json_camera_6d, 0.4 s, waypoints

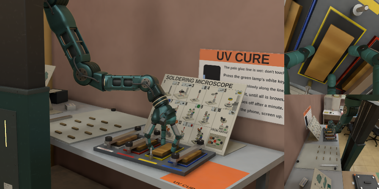R 78 195 1333, -2 98 18, -81 -12 57, 73, tips 0 -45 153, 38 22 152, -39 22 152. Base. Camera 467, 2 -98 -18
{"arm": {"position": [0.078, 0.195, 1.333], "rotation": [-0.579, 0.135, -0.804, -0.815, -0.123, 0.567], "gripper": 0.073, "thumb": [0.000, -0.045, 0.153], "index": [0.038, 0.022, 0.152], "middle": [-0.039, 0.022, 0.152]}, "base": [0.000, 0.000, 0.000]}

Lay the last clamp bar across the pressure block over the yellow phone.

{"arm": {"position": [0.078, 0.165, 1.337], "rotation": [-0.579, 0.135, -0.804, -0.815, -0.123, 0.567], "gripper": 0.073, "thumb": [0.000, -0.045, 0.153], "index": [0.039, 0.022, 0.152], "middle": [-0.038, 0.022, 0.153]}, "base": [0.001, 0.000, 0.000]}
